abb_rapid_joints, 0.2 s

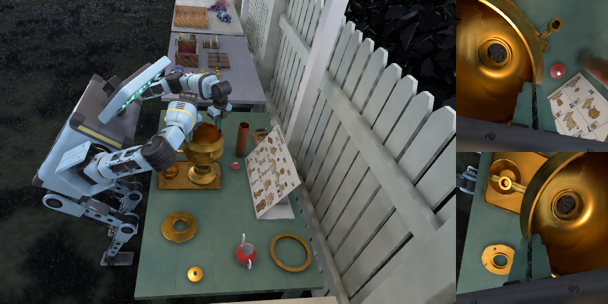R joints 157 20 -93 96 -61 94 -47, 464 -50 301, 1 0 -100, 83 55 1, 3. L joints 145 6 -86 55 103 -106 -5, 607 45 301, 0 0 -100, 83 55 0, 3. Torso joints 270. Base. Camera 468 -1080 1155, 13 73 -67, 99 -9 9
T_ROB_R: MoveAbsJ [156.7,20.4,-93.5,96.5,-60.6,94.1,-47.3], vmax, fine, tool0;
T_ROB_R: g_MoveTo 2.9;
T_ROB_L: MoveAbsJ [145.0,6.1,-86.3,55.3,103.2,-105.6,-4.8], vmax, fine, tool0;
T_ROB_L: g_MoveTo 3.2;
Set_torso [270.4];
Set_base [0.0,0.0,0.0];

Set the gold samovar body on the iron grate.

T_ROB_R: MoveAbsJ [155.3,21.0,-94.0,98.1,-61.8,92.7,-46.6], vmax, fine, tool0;
T_ROB_R: g_MoveTo 0.0;
T_ROB_L: MoveAbsJ [143.6,6.8,-86.4,57.0,102.5,-104.5,-4.0], vmax, fine, tool0;
T_ROB_L: g_MoveTo 0.0;
Set_base [0.0,-0.1,0.0];
